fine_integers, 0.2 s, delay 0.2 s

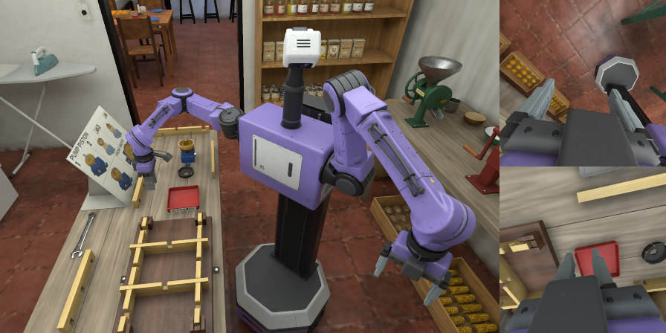R 378 -400 135, 0 0 -100, -70 -72 0, 32. L 313 476 299, 0 0 -100, 0 -100 0, 94. Base. Camera 794 446 898, -60 -51 -62, -64 77 0
37755,-39971,13514,-29103,11770,-4,3169,31345,47628,29908,-31413,1,-15,9400,0,0,0

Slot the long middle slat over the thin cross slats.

30707,-49443,13292,-29139,11796,67,3169,31358,47652,29890,-31405,-3,-22,9400,8,-1,-2
